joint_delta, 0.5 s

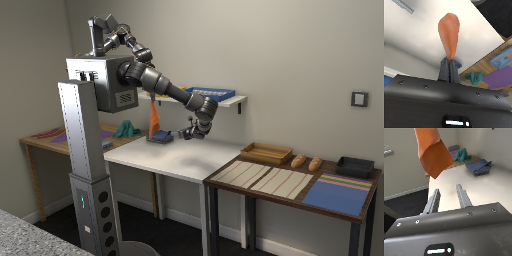R joints 48 47 -95 88 -4 38 42, 452 -131 997, 5 98 -21, 100 -5 0, 40. L joints 121 -3 -117 116 -61 9 52, 443 40 1201, 19 10 -98, -46 89 0, 2. Torso joints 939. Base. Camera -1066 -1552 1645, 73 62 -29, 63 -77 -6

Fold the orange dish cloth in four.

R537489488502462494503500 L508523488532535463333498 T501 B500500500
